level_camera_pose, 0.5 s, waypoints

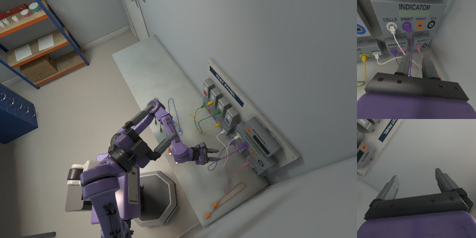R -105 450 216, 61 16 77, -50 -67 54, 94. L 93 952 254, 87 49 7, 8 0 -100, 33. Base. Camera 1235, -10 89 45, 99 12 0
R474612304561516577450433554094 L523738314587549507508500400033 B500500500

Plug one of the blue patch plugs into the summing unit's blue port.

R474613304562516577450432554094 L509741311581550468463500407033
